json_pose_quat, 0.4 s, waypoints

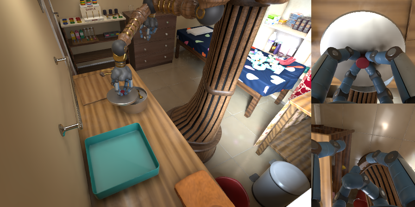R 480 -367 220, 14 -1 -99, -99 6 -14, 19, tips 0 -64 179, 23 0 179, 0 -26 113, -22 -1 179. L 530 331 133, 3 9 -100, 98 -20 1, 19, tips 0 21 177, 22 0 177, 0 -18 177, -17 0 176. Base. Camera 215 1134 798, 9 -73 -67, -99 -14 1
{"right": {"position": [0.480, -0.367, 0.220], "rotation": [0.046, -0.685, 0.725, -0.052], "gripper": 0.019, "thumb": [0.000, -0.064, 0.179], "index": [0.023, 0.000, 0.179], "middle": [0.000, -0.026, 0.113], "ring": [-0.022, -0.001, 0.179]}, "left": {"position": [0.530, 0.331, 0.133], "rotation": [0.025, -0.775, -0.631, -0.038], "gripper": 0.019, "thumb": [0.000, 0.021, 0.177], "index": [0.022, 0.000, 0.177], "middle": [0.000, -0.018, 0.177], "ring": [-0.017, 0.000, 0.176]}, "base": [0.000, 0.000, 0.000]}

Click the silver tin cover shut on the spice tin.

{"right": {"position": [0.480, -0.367, 0.219], "rotation": [0.045, -0.685, 0.725, -0.052], "ring": [-0.022, 0.000, 0.179]}, "left": {"position": [0.527, 0.329, 0.128], "rotation": [0.027, -0.773, -0.633, -0.035], "gripper": 0.005, "thumb": [0.000, 0.000, 0.164], "index": [-0.010, 0.001, 0.157], "middle": [-0.001, 0.012, 0.157], "ring": [0.012, 0.001, 0.156]}}
